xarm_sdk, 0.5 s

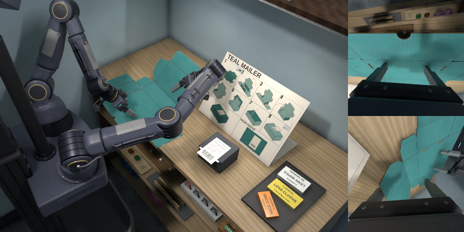R 610 -76 100, -26 59 -77, -90 13 41, 101. L 385 41 18, 55 -6 -83, 11 99 0, 100. Base. Camera -42 -977 1043, 39 59 -71, 83 -56 -1
right.set_servo_cartesian([609.7, -76.0, 99.8, 152.1, 29.9, -113.1])
right.set_gripper_position(777)
left.set_servo_cartesian([384.8, 40.8, 18.0, 180.0, 33.9, 173.8])
left.set_gripper_position(772)
base.move(0.0, 0.0, 0.0)

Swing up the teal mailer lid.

right.set_servo_cartesian([594.8, -77.6, 89.9, 128.7, 40.4, -131.9])
right.set_gripper_position(775)
left.set_servo_cartesian([387.5, 41.3, 5.6, 180.0, 33.0, 174.1])
left.set_gripper_position(773)
base.move(0.1, -0.2, 0.0)
